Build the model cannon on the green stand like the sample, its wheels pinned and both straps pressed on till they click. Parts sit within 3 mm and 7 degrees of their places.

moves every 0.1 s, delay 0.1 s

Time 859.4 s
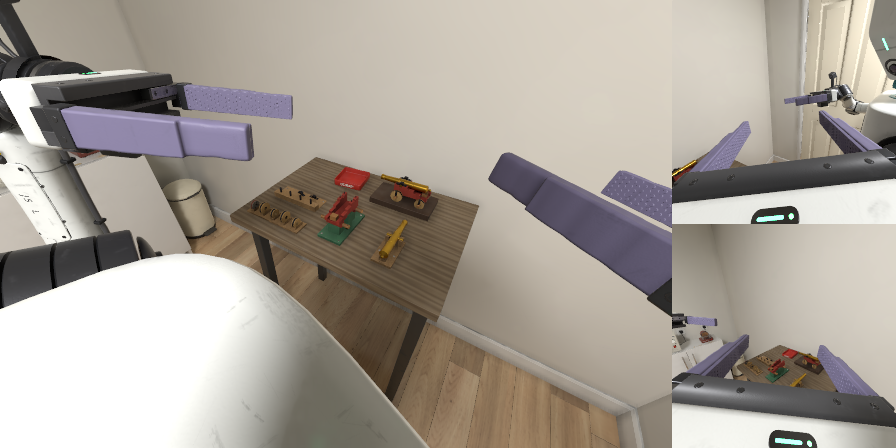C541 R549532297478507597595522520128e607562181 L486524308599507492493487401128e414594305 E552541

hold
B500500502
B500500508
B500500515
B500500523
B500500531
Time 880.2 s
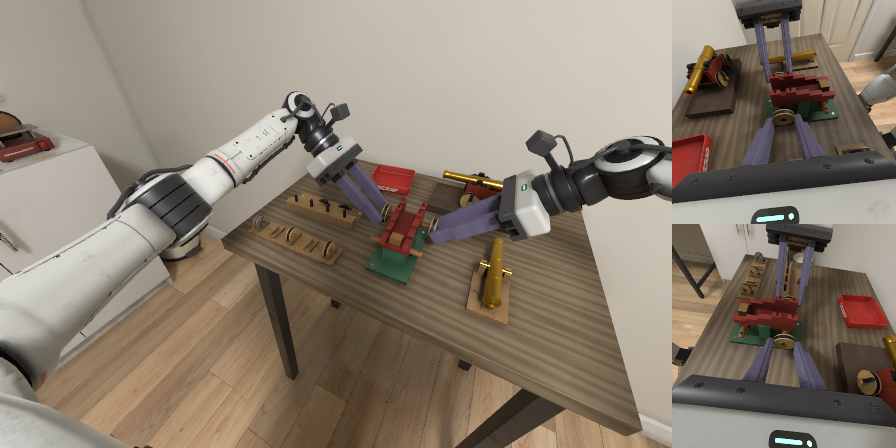C540 R548587345436568536549500587039e606521251 L525588358565566463452499412039e443556319 E522539

hold
R497500502 L504500498
R493500504 L507500496
R491500505 L509500495
R492500504 L508500496
R495500503
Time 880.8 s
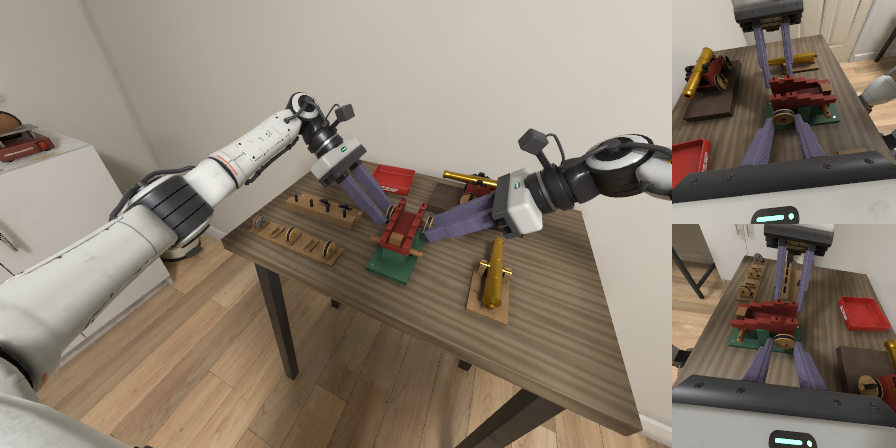C540 R546587347436568536549501587039e604521252 L528588357565566463452499412039e444557319 E522539

L501500499
L501500500500500499500
hold
hold
R499500501500501500510 L500500500500500500510
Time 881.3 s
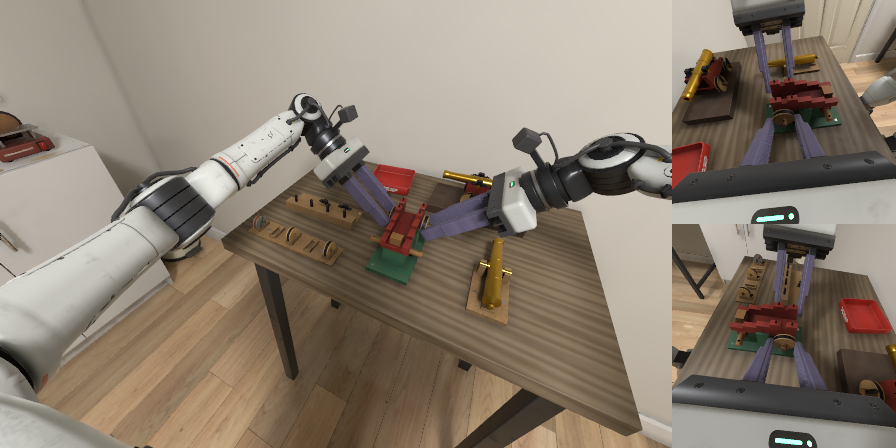C540 R545587347436568535549501587039e604521253 L529588357566566463452499412039e444557319 E522539

hold
hold
hold
hold
hold
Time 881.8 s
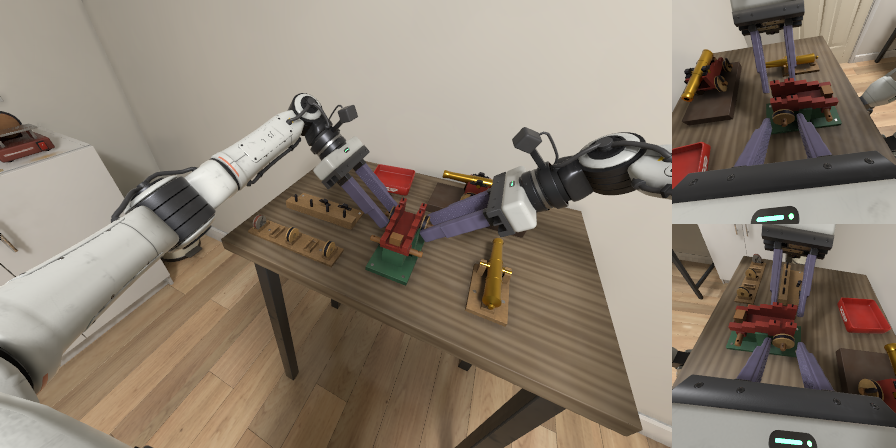C540 R545587348436568536549500587048e604521253 L529588357566566463452499412049e444557319 E522539

R505495496 L493496504500499500500
R510490493 L487492507
R509491495e509500491 L489493505
Re509511495
Re509518497
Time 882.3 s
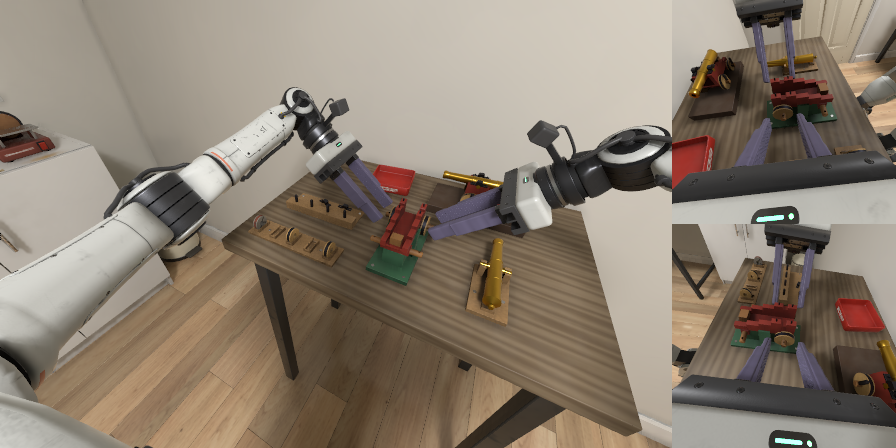C540 R548585346437568536550500587049e606520250 L525585358566566464452500412049e443556319 E522539

Re508520498
Re507520498
Re506521498
Re505521498
Re504524499
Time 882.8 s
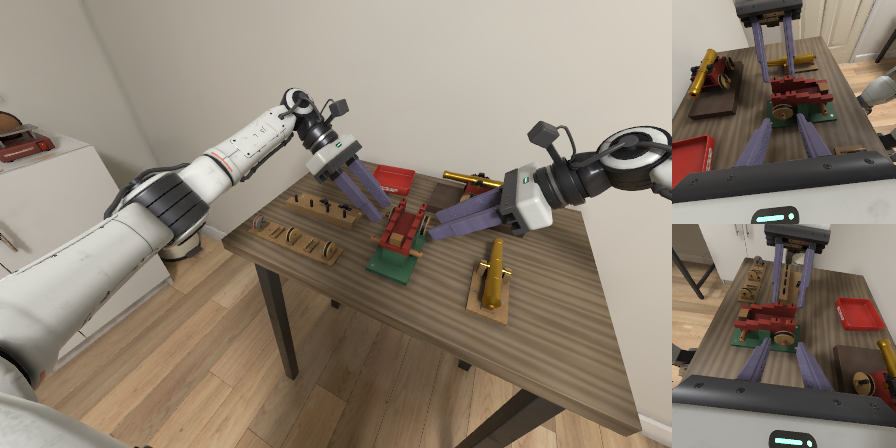C540 R548585346437568536550500587049e610531249 L525586358566566464452499412049e443556319 E522539

R500500500e503524499
Re502522499
Re500523500 Le500501500
Re498524501
R500495500500501500474e498520500 L495499503500498500474
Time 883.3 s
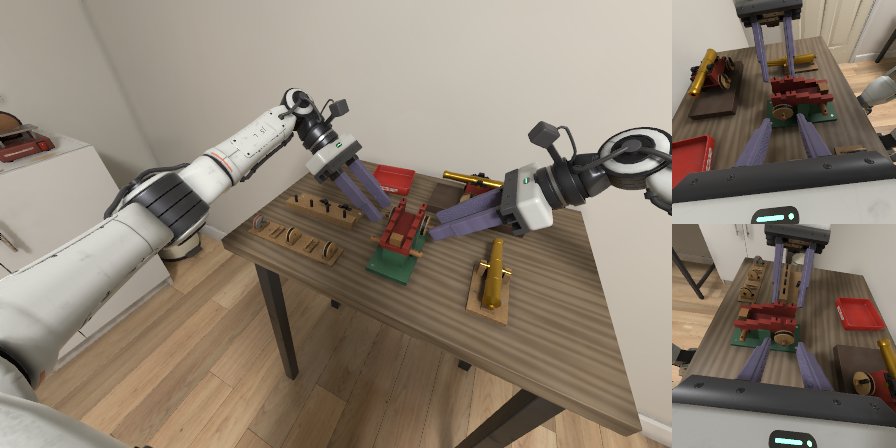C540 R548585346436568536550501587049e611543249 L525586358566566464452499412049e443556319 E522539

R500478501501504500500e501505498 L481497510500494500500
R496464503501507500500 L466495516500490500500
R485463508500510500500 L457493519500488500500
R472472514500511501500 L455494521500487500500
R461488518501510501500 L455497522500486499500
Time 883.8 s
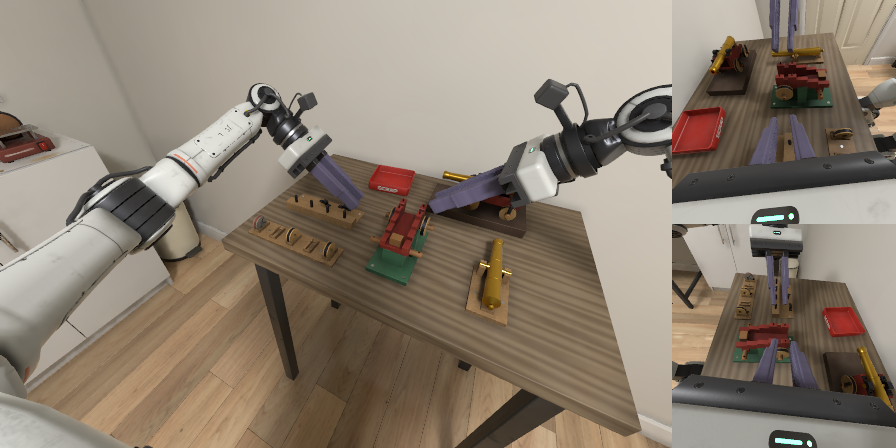C540 R544571348441568544560500580023e611544250 L509583366571566475467500406023e430557318 E522539

R456500521501510501500 L454501522500486499500
R455504521501510501500 L454503522500486500500
R455505521501509500500 L455504521500487500500
R456508521501509500500 L460504519500488500500
R457513520501510501500 L466504516500490500500
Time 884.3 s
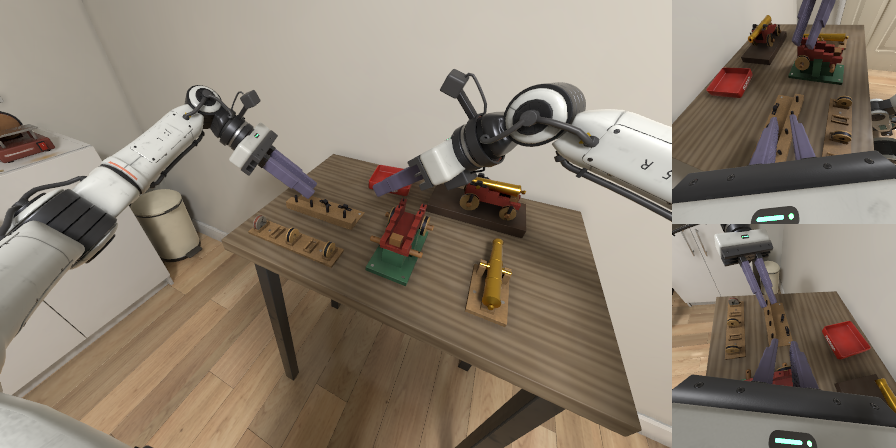C540 R520571360450567555573500568023e598538261 L484584378576565495493500400023e412558313 E522539

R459519519501510501500 L478505510500493500500
R462523518501509500500 L488506506500496500500
R467524516501508500500 L495504502
R474521513501507501500
R483517509501505501500
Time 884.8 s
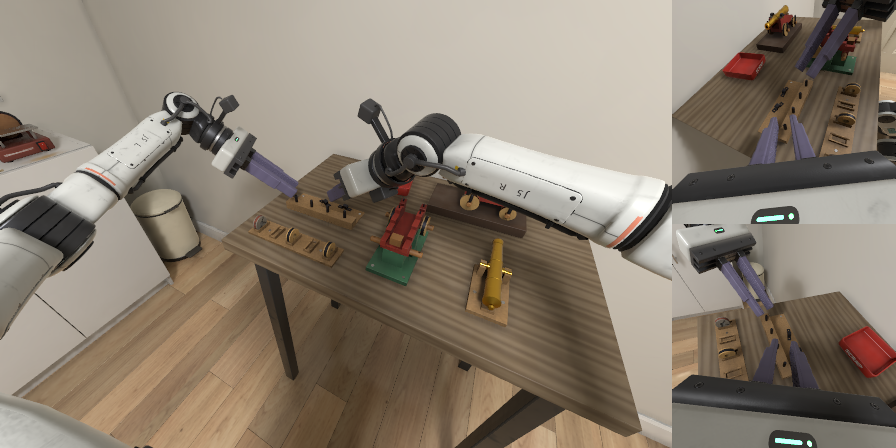C540 R499582369459566563584500555023e579539271 L476586382576565502502500400023e406559310 E522539

R491512505500503500500
R497506502
hold
hold
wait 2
R500507499 L500506501
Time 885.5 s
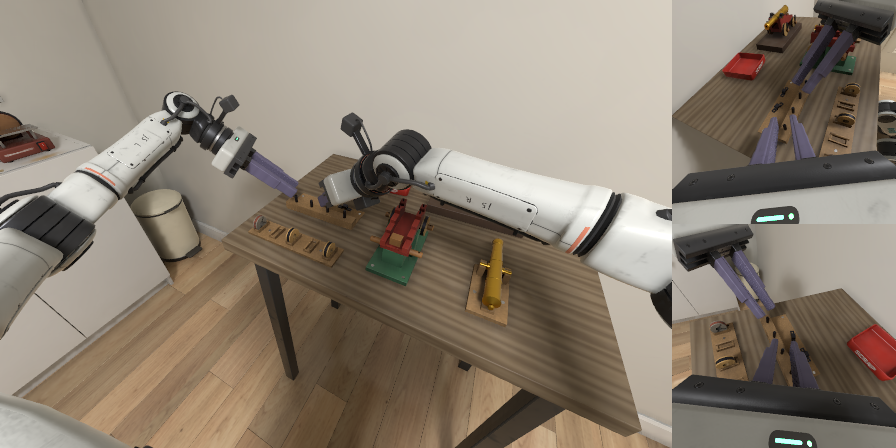C540 R495586371461566564586500552023e573541273 L476586382576565502502500400023e406559310 E522539

R500514499501500500500 L500513501
R500515500 L500514500
R500512500 L500511500
R500506500 L500506500
R500502500
